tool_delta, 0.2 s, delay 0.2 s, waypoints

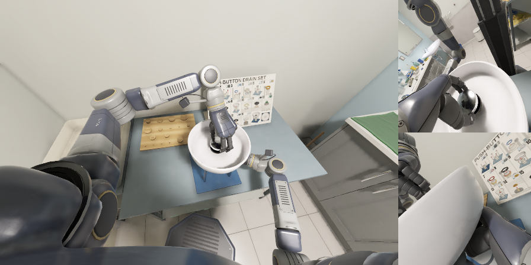R 78 522 286, -97 14 -20, -21 0 98, 13, tips 15 28 124, 15 67 125, 7 45 62, -10 43 56, -22 42 51. L 73 427 287, 0 100 0, -50 0 87, 53, tips 15 -14 124, 24 -81 125, 6 -82 125, -10 -42 58, -21 -41 53. Base. Head 13 52. Camera 660, 0 79 62, 100 0 0

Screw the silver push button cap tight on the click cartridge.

R501500501500499500487t504536485i506465484m500500500r500500500l500500500 L501500499500500521505t501504500i500496500m500497500r500500499l499500500 B500500500
